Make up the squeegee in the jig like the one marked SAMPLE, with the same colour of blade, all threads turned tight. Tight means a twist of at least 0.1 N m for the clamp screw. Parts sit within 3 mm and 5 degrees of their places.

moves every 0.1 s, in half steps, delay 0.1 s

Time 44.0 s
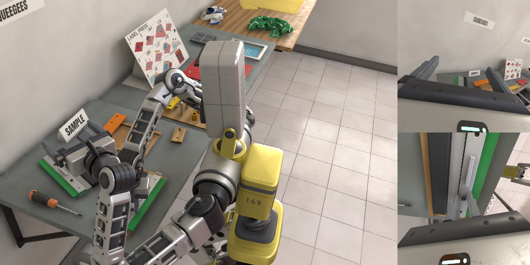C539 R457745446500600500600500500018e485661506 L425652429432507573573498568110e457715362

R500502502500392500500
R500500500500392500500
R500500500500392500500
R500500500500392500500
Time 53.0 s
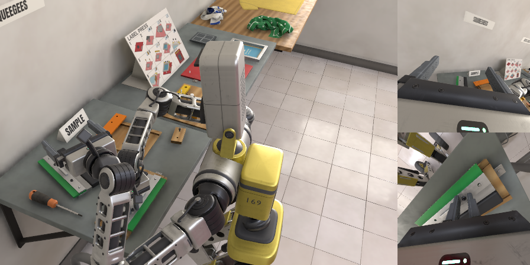C539 R457745446500600500427500432018e473687516 L425652429432507573573498568110e457715362

R500500498500392500500e498508500
R500500500500392500500
R500500500500392500500
R500502500500392500500
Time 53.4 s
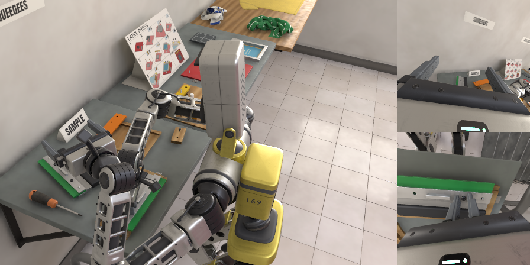C539 R457745446500600500501500400018e472689516 L425652429432507573573498568110e457715362

R500500500500392500500
R500500500500392500500
R500500500500400500500
R500500500500438500500
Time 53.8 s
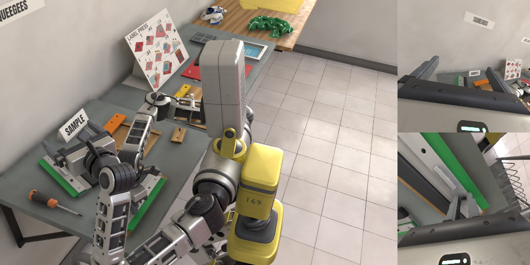C539 R457745446500600500575500434018e472692516 L425652429432507573573498568110e457715362

R500500500500478500500
hold
R500500500500500500482
hold
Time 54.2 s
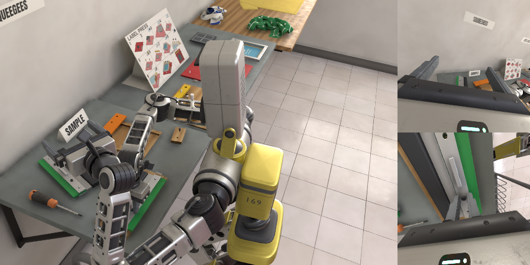C539 R457745446500600500590500457018e471692516 L425652429432507573573498568110e457715362

hold
hold
R500500500500508500500
R500500500500548500500
